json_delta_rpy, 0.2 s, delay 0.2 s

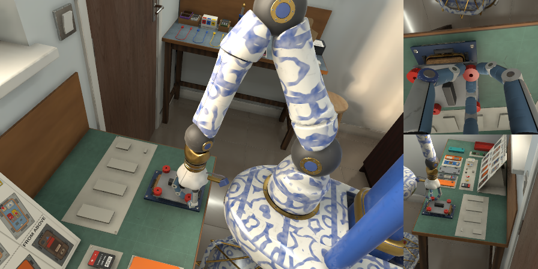R 335 65 50, 1 1 -100, 42 91 1, 20, tips 0 -18 146, 16 9 146, -15 9 146. Base. Camera 213 526 737, 18 -72 -66, -93 -35 13

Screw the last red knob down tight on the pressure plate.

{"arm": {"position": {"x": 0.3, "y": 0.2, "z": -0.6}, "rotation": {"roll": 0.3, "pitch": 0.2, "yaw": -22.7}, "grip": 0.03}}
